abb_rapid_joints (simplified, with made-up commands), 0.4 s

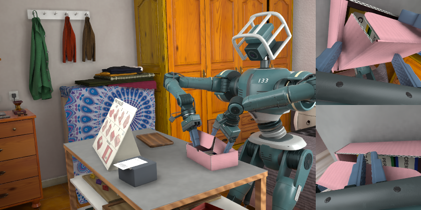R joints 101 37 -108 107 -80 49 78, 458 -46 92, 12 46 -88, -19 -86 -47, 12. L joints 104 41 -111 110 -61 50 47, 402 45 106, -10 -53 -84, -13 -83 54, 93. Torso joints 367. Base. Camera 1399 977 503, -58 -80 -16, -81 59 -5
T_ROB_R: MoveAbsJ [100.7,37.5,-108.1,106.8,-79.8,48.9,77.6], v10, fine, tool0;
T_ROB_R: g_MoveTo 11.6;
T_ROB_L: MoveAbsJ [103.6,40.6,-110.6,110.3,-61.2,49.6,46.7], v10, fine, tool0;
T_ROB_L: g_MoveTo 93.3;
Set_torso [366.6];
Set_base [0.0,0.0,0.0];

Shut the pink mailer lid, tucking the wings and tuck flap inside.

T_ROB_R: MoveAbsJ [100.4,37.8,-107.8,107.2,-79.1,48.9,77.4], v20, fine, tool0;
T_ROB_R: g_MoveTo 11.5;
T_ROB_L: MoveAbsJ [102.9,39.4,-111.9,109.6,-62.3,48.9,48.4], v20, fine, tool0;
T_ROB_L: g_MoveTo 94.5;
